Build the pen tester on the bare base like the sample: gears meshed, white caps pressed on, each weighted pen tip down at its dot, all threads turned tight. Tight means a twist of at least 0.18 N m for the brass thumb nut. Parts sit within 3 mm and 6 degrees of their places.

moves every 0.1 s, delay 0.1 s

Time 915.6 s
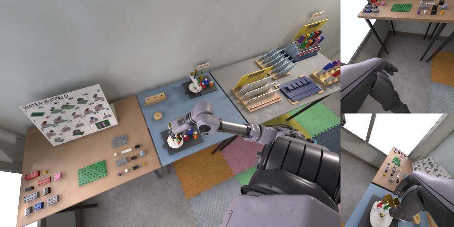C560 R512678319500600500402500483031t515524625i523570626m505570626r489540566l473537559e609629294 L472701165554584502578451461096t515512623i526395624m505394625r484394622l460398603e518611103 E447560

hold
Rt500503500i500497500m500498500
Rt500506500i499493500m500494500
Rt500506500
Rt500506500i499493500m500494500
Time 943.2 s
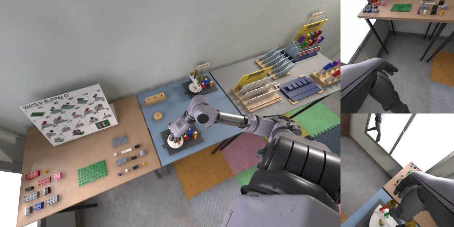C560 R513673315500600499417499444031t515524624i523570625m505570625r489540566l473538559e607624304 L472701165554584502578451461096t515512623i526395624m505394625r484394622l460398603e518611103 E447560

hold
R500505500
R501510500501500499500
R501513500
R501512500
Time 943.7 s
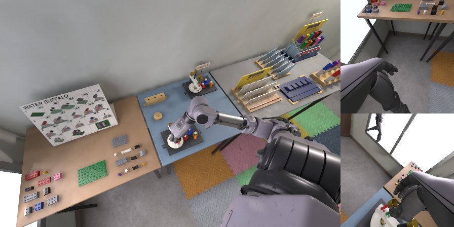C560 R513676315501600500417500444031t515524624i523570625m505570625r489540566l473538559e606628300 L472701165554584502578451461096t515512623i526395624m505394625r484394622l460398603e518611103 E447560

R501508500
hold
hold
Rt500502500i500498500m500498500
Rt500505500i500495500m500495500
Rm500495500
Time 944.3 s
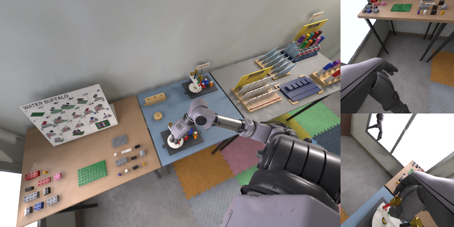C560 R513678315501600500417501444027t515526624i522568625m505568625r489540566l473538559e605629299 L472701165554584502578451461096t515512623i526395624m505394625r484394622l460398603e518611103 E447560

Rt500505500i500495500m500495500
Rt500504500i500495500m500495500
Rt500504500i500495500m500495500
Rt500501500i500499500m500499500
Rt500505498i500498499m500498498r500500499l500500499
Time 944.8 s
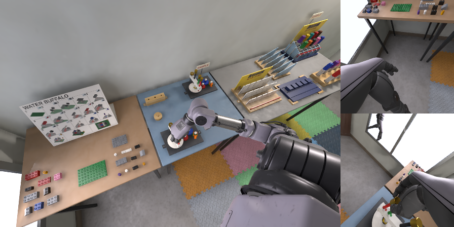C560 R513678315501600500417501444016t515530625i522561626m505562626r489540566l473538559e605629299 L472701165554584502578451461096t515512623i526395624m505394625r484394622l460398603e518611103 E447560

Rt501507498i500498499r500500497l500500497
Rt501508498i500496499m500496499
Rr500500497l500500498
Rt500504499i500497499m500497499r500500497l500500498
Rm500497499l500500498
